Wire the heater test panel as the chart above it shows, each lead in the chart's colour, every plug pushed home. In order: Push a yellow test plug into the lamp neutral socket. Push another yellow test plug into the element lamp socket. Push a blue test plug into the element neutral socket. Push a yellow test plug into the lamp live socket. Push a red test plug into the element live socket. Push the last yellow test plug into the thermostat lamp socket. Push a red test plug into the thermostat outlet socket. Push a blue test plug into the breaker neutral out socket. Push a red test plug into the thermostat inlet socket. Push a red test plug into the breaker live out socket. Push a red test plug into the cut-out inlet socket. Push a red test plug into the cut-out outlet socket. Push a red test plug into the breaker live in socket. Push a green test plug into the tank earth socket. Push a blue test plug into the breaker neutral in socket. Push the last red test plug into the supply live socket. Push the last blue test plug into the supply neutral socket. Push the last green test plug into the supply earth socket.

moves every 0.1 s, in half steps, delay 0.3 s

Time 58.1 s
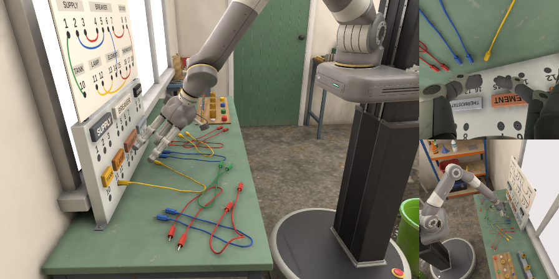C524 R457596461449585515461493408022t500476658i530625657m500521660r470622659e557462443

R498512500
hold
hold
hold
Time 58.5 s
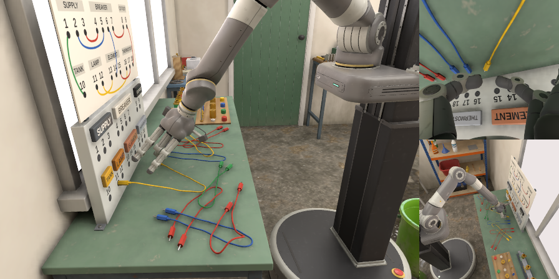C524 R456602461449585515461493408022t500476658i530625657m500521660r470622659e554467442

R490516504500496500500
R482536505500492500500
R480548507500492500500
R482548507500494500500
R488536505498496500500
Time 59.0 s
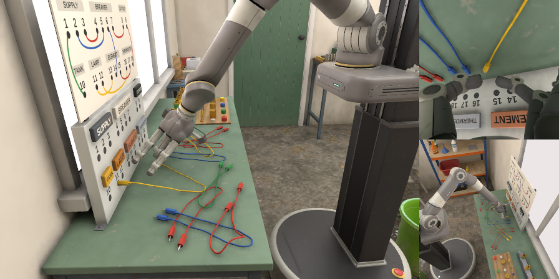C524 R454606461448585514464493407022t500476658i530625657m500521660r470622659e551470444

R490522504
R496510502
Rt500503501m500496500r500502498
Rm500495500
